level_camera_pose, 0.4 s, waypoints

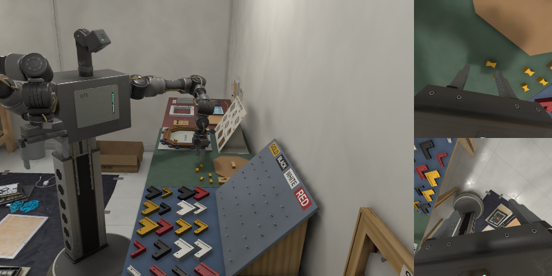R -484 472 950, 0 100 0, -67 0 -75, 110. L -4 779 1686, -1 100 0, 41 1 -91, 57. Base. Camera 1643, 2 37 93, 100 -5 0
R379618488500600500433500425110 L499695672499600500541501409057 B500500500

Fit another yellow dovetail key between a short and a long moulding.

L502699667499600500535500406057
